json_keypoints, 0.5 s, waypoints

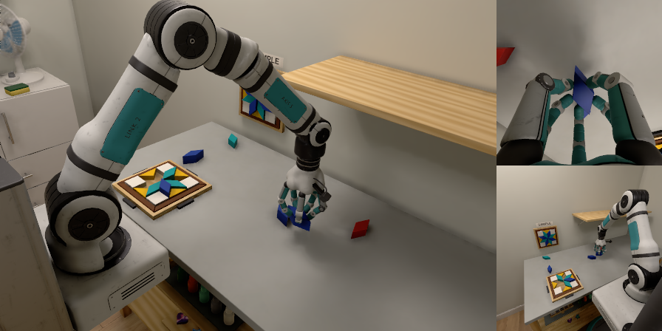R 566 -159 81, 0 0 -100, -16 99 0, 40, tips 0 -27 146, 30 -9 146, 18 24 146, -16 22 145, -17 -6 146. Base. Camera -145 -577 722, 64 56 -52, 68 -74 4
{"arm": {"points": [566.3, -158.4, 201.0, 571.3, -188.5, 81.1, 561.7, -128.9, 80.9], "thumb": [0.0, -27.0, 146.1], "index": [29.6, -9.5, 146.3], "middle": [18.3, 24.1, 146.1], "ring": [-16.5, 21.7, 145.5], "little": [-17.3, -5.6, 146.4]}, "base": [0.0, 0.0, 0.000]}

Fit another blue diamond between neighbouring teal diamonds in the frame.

{"arm": {"points": [523.5, 24.8, 212.4, 537.5, 7.0, 92.4, 508.0, 41.5, 92.4], "thumb": [0.0, -25.4, 145.5], "index": [24.4, -8.5, 144.8], "middle": [15.4, 20.9, 144.5], "ring": [-14.5, 21.7, 145.4], "little": [-13.2, -4.6, 144.4]}, "base": [0.0, 0.1, 0.000]}
